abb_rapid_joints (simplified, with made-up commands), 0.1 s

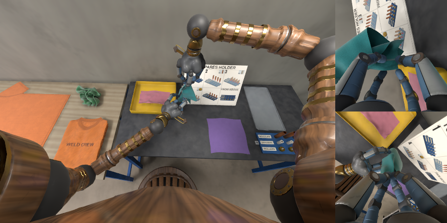R joints 37 91 -90 112 91 -90 167, 616 -92 319, 0 0 -100, -4 -100 0, 0, tips 0 -9 179, 9 2 180, -4 9 181, -12 -1 179. L joints 83 25 -131 118 -24 -36 85, 620 -65 138, 83 -48 -28, -51 -47 -72, 40, tips 0 29 179, 31 0 179, 0 -31 179, -31 0 179. Torso joints 469. Base. Camera 104 2 848, 51 2 -86, 3 -100 0
T_ROB_R: MoveAbsJ [37.3,90.7,-89.6,111.8,90.7,-90.0,166.6], v10, fine, tool0;
T_ROB_R: g_MoveTo 0.0;
T_ROB_R: Set_thumb [0.0,-8.9,179.1];
T_ROB_R: Set_index [8.7,1.7,180.1];
T_ROB_R: Set_middle [-4.2,9.4,181.1];
T_ROB_R: Set_ring [-12.3,-1.1,179.4];
T_ROB_L: MoveAbsJ [83.2,24.8,-131.3,118.4,-23.9,-36.2,85.4], v10, fine, tool0;
T_ROB_L: g_MoveTo 40.2;
T_ROB_L: Set_thumb [0.0,29.0,179.1];
T_ROB_L: Set_index [30.9,0.2,178.7];
T_ROB_L: Set_middle [0.0,-30.8,178.9];
T_ROB_L: Set_ring [-31.2,0.4,178.7];
Set_torso [469.1];
Set_base [0.0,0.0,0.0];

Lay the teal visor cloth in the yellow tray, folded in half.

T_ROB_R: MoveAbsJ [37.3,90.7,-89.6,111.8,90.7,-90.0,166.7], v10, fine, tool0;
T_ROB_R: Set_thumb [0.0,21.0,157.1];
T_ROB_R: Set_index [-34.3,0.2,144.0];
T_ROB_R: Set_middle [0.3,-35.8,144.2];
T_ROB_R: Set_ring [28.8,0.2,145.5];
T_ROB_L: MoveAbsJ [82.7,24.5,-130.5,117.9,-23.5,-36.0,85.1], v40, fine, tool0;
T_ROB_L: g_MoveTo 28.8;
T_ROB_L: Set_thumb [0.0,22.0,176.1];
T_ROB_L: Set_index [21.9,0.2,174.8];
T_ROB_L: Set_middle [0.0,-21.8,174.9];
T_ROB_L: Set_ring [-22.2,0.4,174.7];
Set_base [0.0,-0.1,0.0];
